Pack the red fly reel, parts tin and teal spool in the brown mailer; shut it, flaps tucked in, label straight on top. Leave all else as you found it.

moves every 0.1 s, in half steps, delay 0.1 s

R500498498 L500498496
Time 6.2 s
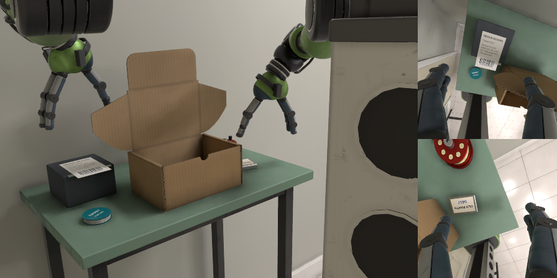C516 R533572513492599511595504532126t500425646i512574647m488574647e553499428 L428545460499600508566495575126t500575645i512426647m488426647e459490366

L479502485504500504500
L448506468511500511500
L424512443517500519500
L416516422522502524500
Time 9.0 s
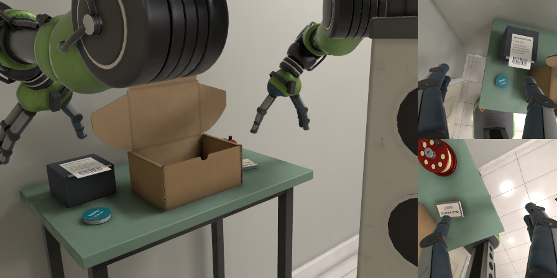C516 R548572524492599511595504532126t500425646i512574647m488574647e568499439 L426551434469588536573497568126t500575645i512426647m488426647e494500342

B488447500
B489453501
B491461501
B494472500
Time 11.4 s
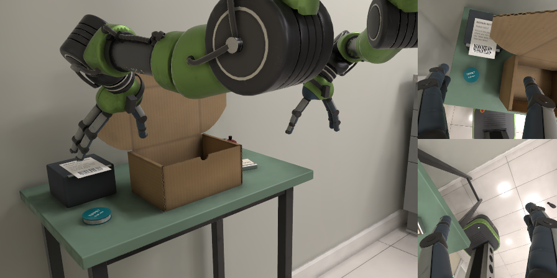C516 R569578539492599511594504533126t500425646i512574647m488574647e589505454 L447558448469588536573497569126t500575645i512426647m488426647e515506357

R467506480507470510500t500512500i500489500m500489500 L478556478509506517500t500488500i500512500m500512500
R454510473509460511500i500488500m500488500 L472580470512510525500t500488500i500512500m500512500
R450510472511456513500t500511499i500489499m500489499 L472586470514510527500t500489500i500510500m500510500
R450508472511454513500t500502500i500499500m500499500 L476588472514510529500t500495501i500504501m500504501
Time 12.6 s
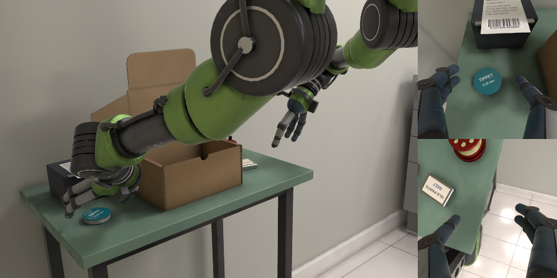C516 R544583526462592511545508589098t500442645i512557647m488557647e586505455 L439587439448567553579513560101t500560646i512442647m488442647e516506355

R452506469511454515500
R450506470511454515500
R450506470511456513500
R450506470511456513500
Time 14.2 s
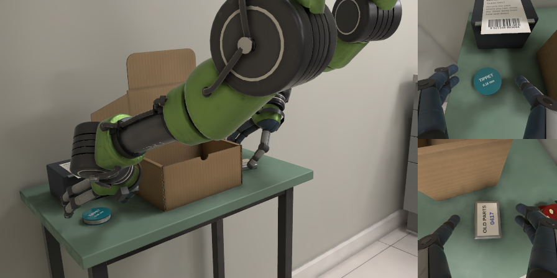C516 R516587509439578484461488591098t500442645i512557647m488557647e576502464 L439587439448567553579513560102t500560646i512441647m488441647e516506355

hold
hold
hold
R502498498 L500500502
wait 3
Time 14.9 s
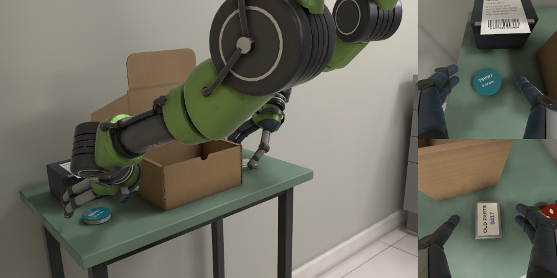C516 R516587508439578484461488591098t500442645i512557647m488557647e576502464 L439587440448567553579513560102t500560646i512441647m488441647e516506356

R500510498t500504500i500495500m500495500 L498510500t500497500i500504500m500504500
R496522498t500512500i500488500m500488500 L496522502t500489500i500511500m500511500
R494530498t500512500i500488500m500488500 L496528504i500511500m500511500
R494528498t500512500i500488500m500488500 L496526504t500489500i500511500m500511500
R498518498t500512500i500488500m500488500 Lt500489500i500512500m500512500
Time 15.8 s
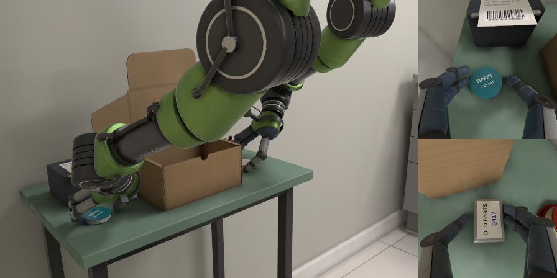C516 R515592508439578484461489591054t500462645i512534647m488534647e574500468 L438592441448567554579513560061t500541646i512464647m488464647e512506358

R498500500t500500501i500495500m500501500 L500502496t500489500i500505500m500505500
R502486502t500505499i500498499m500496499 L504486494t500497499i500502499m500503499
R506468502t500511498i500493499m500490498 L507466489t500494498i500506498m500510498
R514446501t500516496i500491498m500486497 L515430483t500489497i500510498m500516497
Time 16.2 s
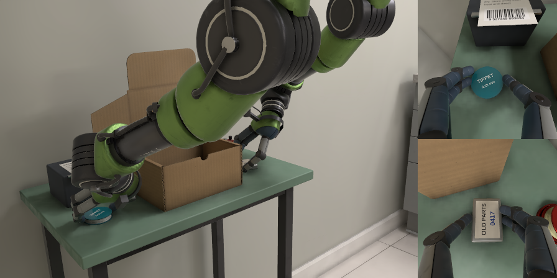C516 R515591509439578484461488591049t500465646i512528646m488533647e575501466 L438591441448567554579513560051t500536646i512470646m488465647e514506357

R518434501t500514497m500486497 L520402476t500487497i500510498
R516446499t500515496i500492498m500482496 L526386472t500486497i500509498m500517496
Rt500513497m500480496 L524386474t500486497i500506499m500519496
Rt500513497 L517418483
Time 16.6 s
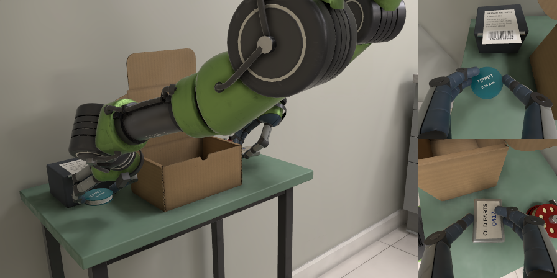C516 R517582509439578485461488591041t500469645i512519644m488534647e578503461 L441575437448567553579513560044t500534645i512480644m488466647e524506350

hold
hold
hold
L502498496
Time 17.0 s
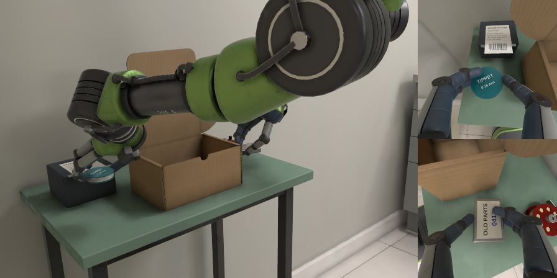C516 R517581509439578484461488591040t500469645i512517644m488534647e578503461 L443568436448567553579513560043t500534644i512482644m488466647e527505348

hold
hold
hold
L502500498
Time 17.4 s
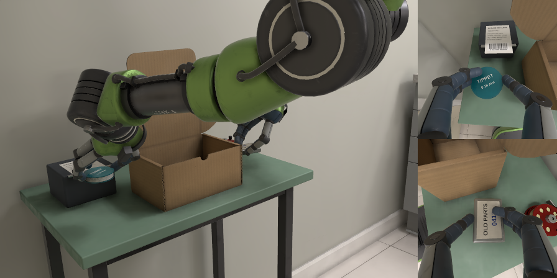C516 R517581509439578484461488591040t500469645i512517644m488534647e578503461 L443567436448567553579513560043t500534644i512483644m488466647e527505348

hold
hold
L502498498
hold
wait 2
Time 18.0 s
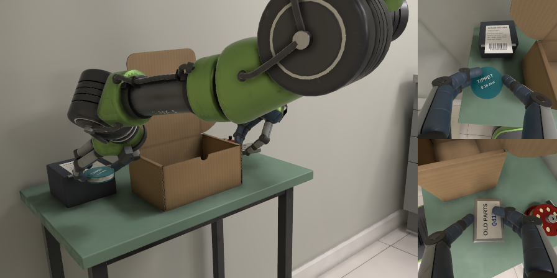C516 R517581509439578484461488591040t500469645i512517644m488534647e578503461 L443567436448567553579513560043t500534644i512483644m488466647e527505348

R497470490504514502500
R493440480508528501500
R488408467508540499500
R479396457506542496500
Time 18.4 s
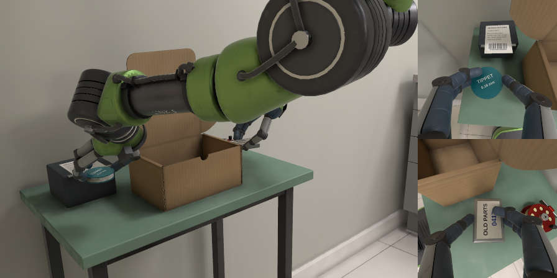C516 R516574507438578495473485595040t500469645i512517644m488534647e583505451 L443567436448567553579513560043t500534644i512483644m488466647e527505348

R462406447502538494500
R441428436497532492500
R420460426493528490500
R406484421491524489500
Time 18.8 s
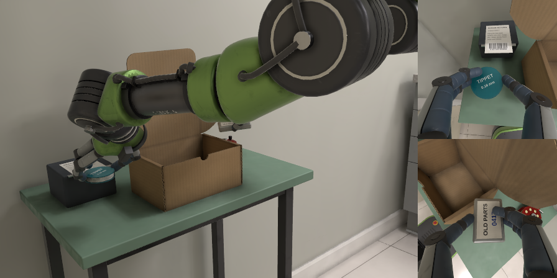C516 R509561499442581507490485598040t500469645i512517644m488534647e587506442 L443567435448567553579513560043t500534644i512483644m488466647e527505348

R400508417491522487500
R398524417491522487500
R400542421491522487500
R404558427491524489500
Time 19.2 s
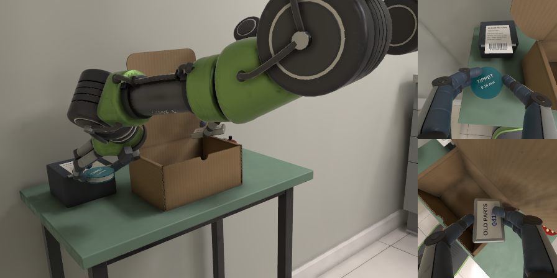C516 R491564484452587510505491599040t500469645i512517644m488534647e585506441 L443567436448567553579513560043t500534644i512483644m488466647e527505348

R413572438493524490500
R426582447495522490500
R439582458500518494500
R452578469502514496500
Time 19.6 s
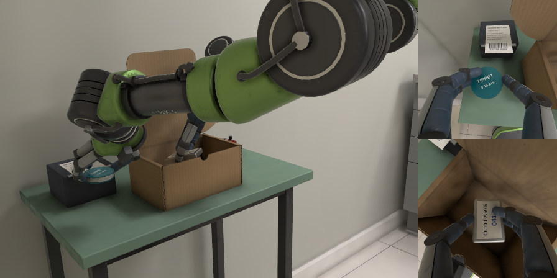C516 R477577475459590514517493598040t500469645i512517644m488534647e577505445 L443567435448567553579513560043t500534644i512483644m488466647e527505348

R467570482
R479562493
R488550501
R492538503
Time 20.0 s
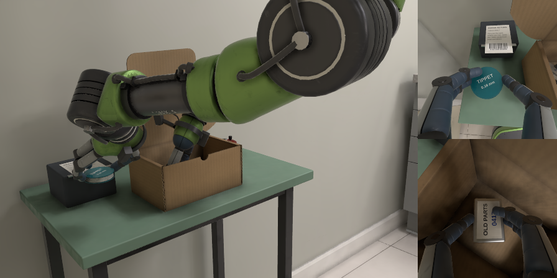C516 R472588473460590516521492598040t500469645i512517644m488534647e571504447 L443567435448567553579513560043t500534644i512483644m488466647e527505348

R496522502
hold
R502506500
hold
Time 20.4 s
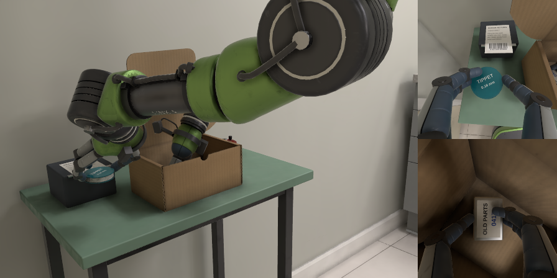C516 R471591473460590517521491597040t500469645i512516643m488534647e569504448 L443567435448567553579513560043t500534644i512483644m488466647e527505348

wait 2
R502502500t500507499m500489498
R502500500t500501500i500500501m500500501
Rt500499500i500502500m500502500
Rt500497500i500503500m500503500
Rt500496500i500505501m500503500
R504494498t500493500i500515502m500506499 Lt500487498m500520495
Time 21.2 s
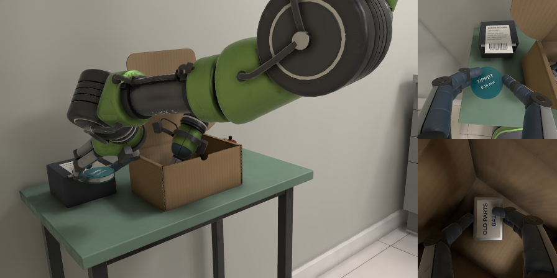C516 R471591473460590516521491597044t500466645i512517642m488537647e569504448 L443567435448567553579513560043t500534644i512483644m488466647e527505348

R510472495i500523503m500504499
R518446495t500497500i500525503m500501499
R528430504502504502500i500512502
R539426517502508506500i500503501m500498500
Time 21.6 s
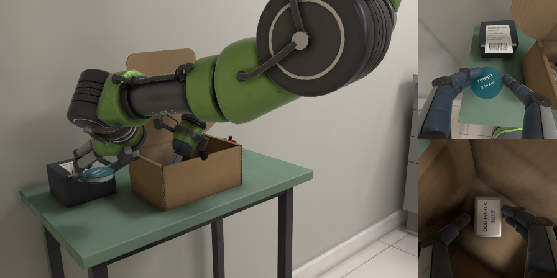C516 R473586473460590516521492598062t500460645i512539646m488540646e574505446 L443567435448567553579513560042t500534645i512483644m488466647e527505348

R552424528505512510500
R563420540505514512500
R574418549507516514500
R582420558507518516500
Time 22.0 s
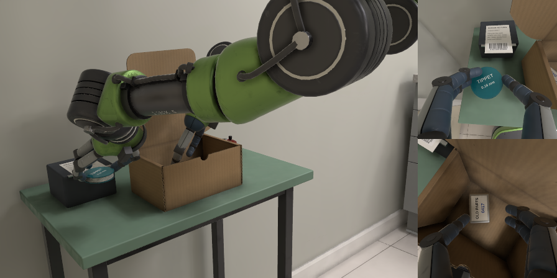C516 R482572478456588521528491596062t500460645i512539646m488539646e586506440 L443567435448567553579513560042t500534645i512483644m488466647e527505348

R591434566507520516500
R591448570507518514500
R568470551507514510500
R538484527
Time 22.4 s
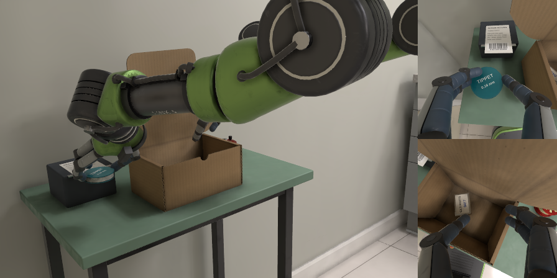C516 R494562488452583528537491592061t500460645i512539646m488539646e594506434 L443567435448567553579513560042t500534645i512483644m488466647e527505348

hold
hold
R500500500500500500500
hold
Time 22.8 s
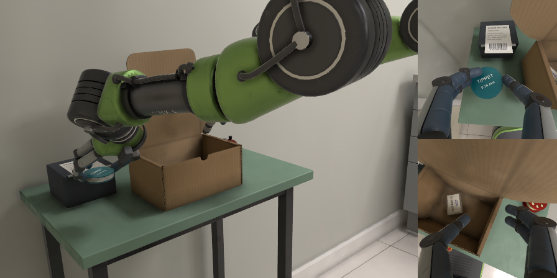C516 R499560492451582531540490591061t500460645i512539646m488539646e596506432 L443567436448567553579513560042t500534645i512483644m488466647e527505348

hold
R527502516500506504500t500491500i500508500m500508500 L526484530496510496500
R553504534502510506500t500483500i500516500m500517500 L551472565490520495500
R568504553503514508500t500476500i500524500m500524500 L569462589487528493500
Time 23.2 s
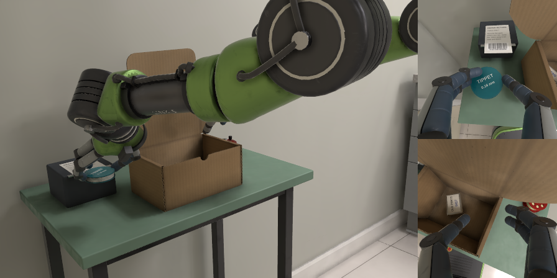C516 R501561493451581532542490590068t500457645i512542646m488542647e597506430 L445566438450568554581513558042t500534645i512483644m488466647e525505348

R565502567505514510500i500521500m500521500 L575462597485530491500
R556504578505514510500t500487500 L579470599485532491500
R544510585507514510500 L581480598483532491500
R530522588509514509500 L583500596481532489500
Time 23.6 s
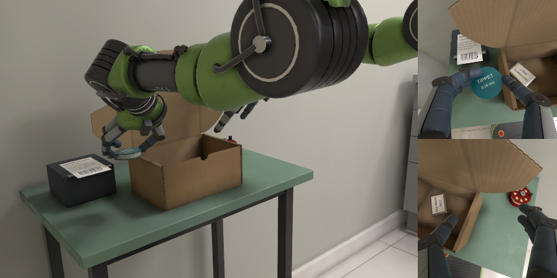C516 R511562505449578537549491587113t500435645i512565647m488565647e595506429 L458561455463575555590514542042t500534645i512483644m488466647e518506353

R520536587509514507500 L583516594481530489500
R510548583509514507500 L582540586481530489500
R502556580509514507500 L580558578481528491500
R494558579509514507500 L573572569481526491500
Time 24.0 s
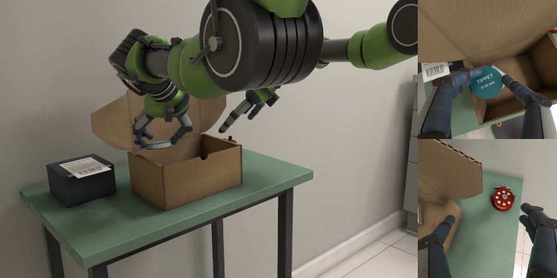C516 R514568520448573544556490582116t500433645i512566647m488565647e590506436 L472565471477583551596512524042t500534645i512483644m488466647e510506365

R484554579509514507500 L569580561483524491500
R473544576509514507500 L562582554483524493500
R467534571509514507500 L553578544485522493500
R473520548 L535568534490516497500
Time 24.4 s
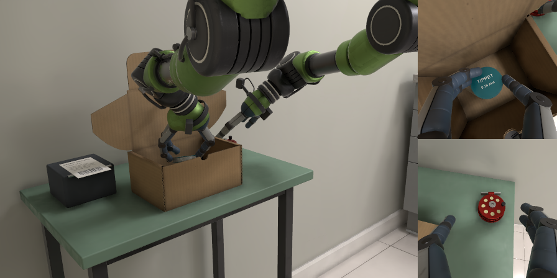C516 R510577534449569552563489577116t500433645i512566647m488565647e585506447 L483579481487588545599510509042t500534645i512483644m488466647e505502381

R486508523502506502500 L518558521
L505546514
L501536508500502498500
hold
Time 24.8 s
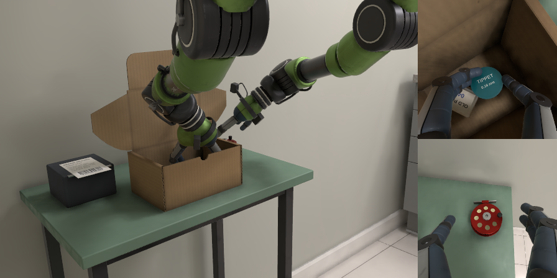C516 R508579539450567555566489574116t500433645i512566647m488565647e583505450 L486589486491590542600509503042t500534645i512483644m488466647e502499390

L498512500
hold
L500502498
hold
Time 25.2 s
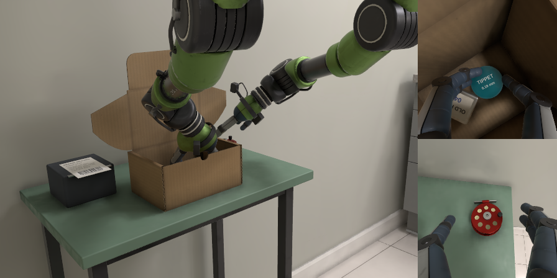C516 R508579539450567555566489574116t500433645i512566647m488565647e583505450 L486591486491590543600508503042t500534645i512483643m488466647e501498391

L500502498500500500500
hold
R496512502t500509500i500492500m500492500 Lt500493499m500511498
R490538507502500500500t500512500i500488500m500489500 L500500498t500500499m500501500
R487556511t500512500i500488500m500489500 L502498496t500502500i500498500m500499500
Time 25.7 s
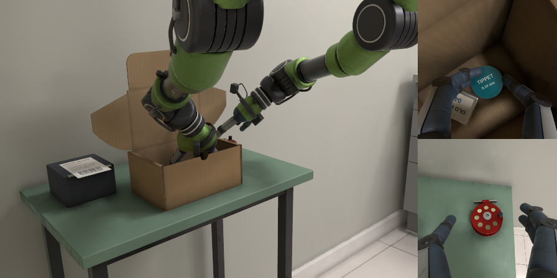C516 R507581539450567555566489574103t500439646i512560647m488560647e582505452 L486591486491590543600509503043t500535645i512483643m488465647e502498391

R487562513t500512500i500488500m500489500 Lt500503500i500497500m500497500
R491548511t500512500i500488500m500489500 Lt500503500i500495500m500497500
R496528504t500512500i500488500m500489500 Lt500507501i500485502m500493500
Rt500512500i500488500m500489500 L502482494t500509501i500481503m500495500
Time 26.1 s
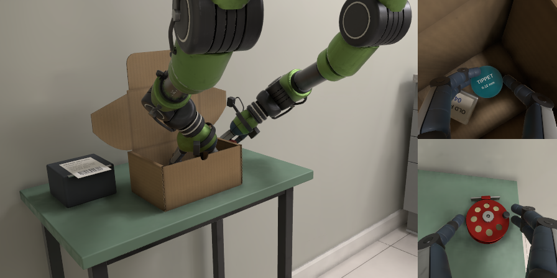C516 R505590541450567555566488574076t500454646i512546647m488547647e578503459 L486591486491590543600508503051t500538645i512478644m488462647e502499390

Rt500510500i500489500m500488500 L503458486t500509501m500498500
Rt500504500i500498500m500498500 L496436478502500500500t500503500i500490501m500501500
Rt500505500i500497500m500499500 L484428469504500502500t500497500
R502490496t500509499i500493499m500495499 L467424460506500502500i500497500
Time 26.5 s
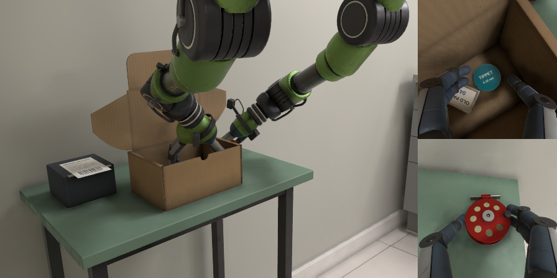C516 R505591541450567555566488574068t500457646i512542647m488542647e578503460 L486582483491590543600509503066t500544646i512462646m488460647e504502383

R505474492t500510499i500492499m500494499 L454420451508502503500
R509452487t500510499i500491499m500493499 L444418442512504505500
R513434485t500511498i500490499m500492499 L433420433515506509500
R513436483t500512498m500491499 L424428423515508509500
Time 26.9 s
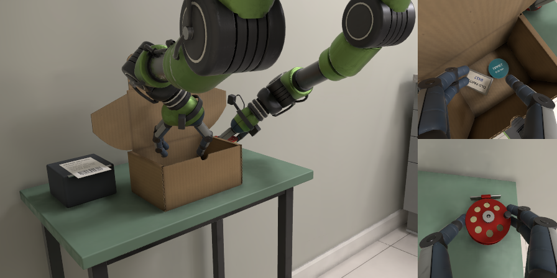C516 R506585540450567555566488574066t500459645i512541647m488542646e581505454 L477569475490586549599511501064t500541646i512460646m488460647e506505372

R509456487t500513498i500489499m500490499 L416438416515508511500
L429456427513506509500
Rt500514498i500487499m500489499 L455474455
Rt500515498m500488499 L480490479
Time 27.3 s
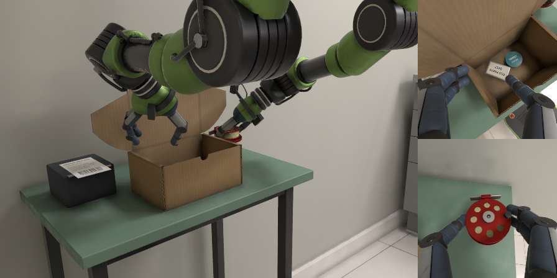C516 R507579538450567555566488574065t500459645i512541647m488542646e583505450 L465561463488582556599516498064t500541646i512460646m488460647e508506365

R500498500
Rt500517497i500486498m500487498
hold
R503496492t500519497i500484498m500485498 L498498496t500496500i500504500m500504500
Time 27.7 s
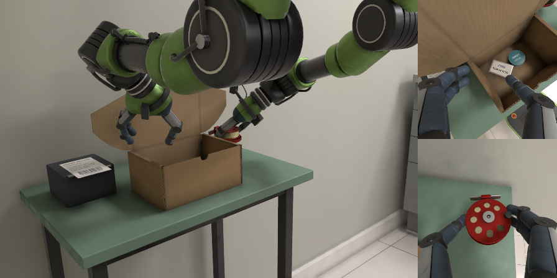C516 R507579539450567555566488574065t500459645i512541646m488541646e583505450 L464560462487582556599516498064t500541646i512460646m488460647e509506364

R521486462498500498500 L475492484504502502500t500488500i500512500m500512500
R539476427496498494500t500520496i500483497m500484498 L450484472508506505500t500488500m500512500
R549466400495498492500t500521496i500482497m500483498 L433478461511508507500t500488500i500512500m500512500
R546458388495500492500 L427476457513508509500t500497499i500502500m500503499
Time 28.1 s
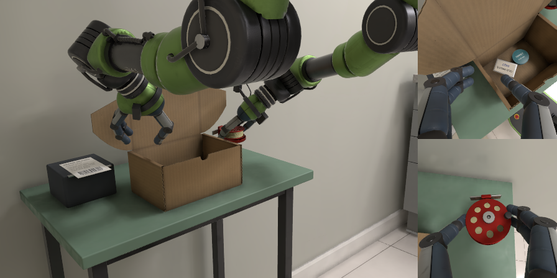C516 R512577530451569553565488575064t500460645i512540646m488541646e588506440 L458558459487580559598519496041t500530646i512471646m488471647e507506364

R534450385493500492500t500523496i500481498m500482498 L425476457513508509500t500490497i500508499m500508498
R520442386494500494500 L423476459513506509500t500498500i500501500m500502500
R496436392494498494500 L425476467511506507500t500491498i500507499m500507499
R475434398494496494500 L428476479511508507500t500501502i500501501m500501501
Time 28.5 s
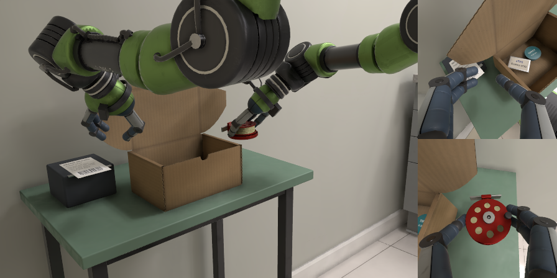C516 R516568510454573551565488575064t500460645i512540647m488541646e598505424 L445554452486574566597524494031t500524645i512476646m488476646e504505365

R449438405494496494500 L428474497511508509500t500496499i500504499m500504499
R431446411492496497500 L429474511511508509500t500503502i500499501m500499501
R418466416492496497500 L429472521509508509500t500502500
R410488420492496497500 L435474523509508507500t500503501
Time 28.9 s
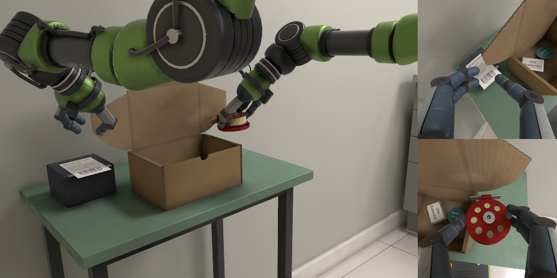C516 R506559495456577547563489577064t500460645i512540647m488541646e605504424 L432550453486569571595529490029t500523645i512477646m488477646e496503369

R404514425492496495500 L455480517506506506500m500499500
R407536429492496495500
R411556432492496495500
R417570438494496494500
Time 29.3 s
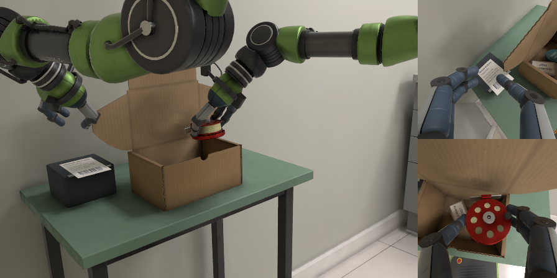C516 R490564483458580543561490578064t500460645i512540647m488541646e600505432 L426548456487567573594531489031t500525646i512477647m488477647e491502371

R426580443493498492500 L502498498
R436584452493498492500
R454578471
R471566492
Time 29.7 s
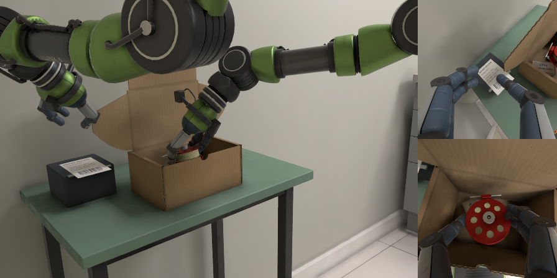C516 R479578474461583540560490579064t500460645i512540647m488541646e589506438 L426548455487567573594531489031t500525646i512477647m488477647e491502371

R484550505
R493538509
R498522506
hold
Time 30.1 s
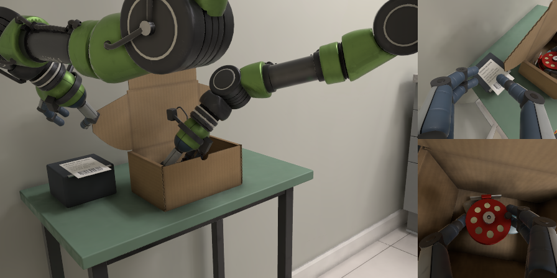C516 R476585475461583539560490580064t500460645i512540647m488542646e585506440 L426548455487567573594531489031t500525646i512477647m488477647e491502371

hold
hold
hold
hold
